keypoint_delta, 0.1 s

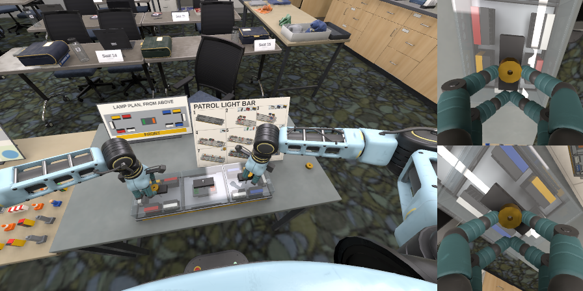R 134 566 286, 0 100 0, 59 0 81, 23, tips 19 -19 131, 19 20 131, -19 6 126, -19 -6 126. L -255 565 233, 0 100 0, 24 0 -97, 22, tips 19 19 131, 19 -19 131, -19 -6 127, -19 6 127. Base. Camera 1531, 0 79 61, 100 0 0

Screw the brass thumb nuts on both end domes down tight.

R491500494499500526502500474t500515494i500478490m500493497r500507497 L501500512479500517521500486t500485495i500522491m500509496r500492496 B500500500
